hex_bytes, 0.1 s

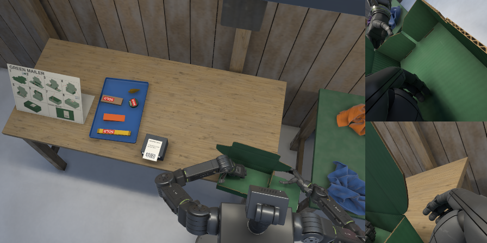R 462 1729 509, -92 37 11, 11 -3 99, 53, tips 13 7 104, 18 72 105, 3 72 105, -10 72 102, -23 75 91. L 237 1775 525, -8 99 14, -98 -10 15, 42, tips 12 -13 105, 18 -70 106, 4 -66 105, -11 -66 102, -23 -67 92. Base. Camera 2594, -2 90 43, 100 2 0

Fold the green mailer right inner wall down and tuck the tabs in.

7E979C79D78678870C5658008008008008008008008008008008008008008008008008008008008008006AE80080080080C811801800800800800800800800800800800800800
